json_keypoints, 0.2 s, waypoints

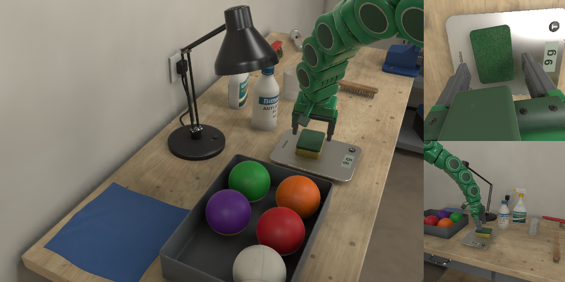R 495 -320 83, 4 -28 -96, -99 -13 0, 80. Camera 302 620 703, 38 -72 -58, -89 -46 -1
{"arm": {"points": [490.1, -286.3, 197.8, 544.3, -313.6, 82.9, 445.3, -326.1, 82.5]}}

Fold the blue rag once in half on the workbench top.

{"arm": {"points": [477.9, -257.0, 230.9, 531.1, -280.2, 115.9, 439.0, -297.6, 115.0]}}
